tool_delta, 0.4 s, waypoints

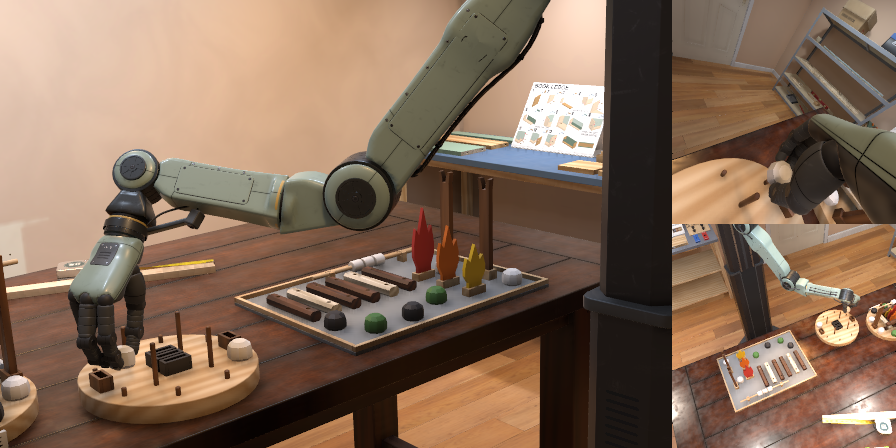R -335 495 1256, 2 100 0, -40 1 -91, 30, tips 19 31 148, 31 80 149, 8 80 149, -13 52 68. Base. Camera 1504, -1 25 97, 100 5 0

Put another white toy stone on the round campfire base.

R499502525500498495485t500516496i499493498m500493498r500500500
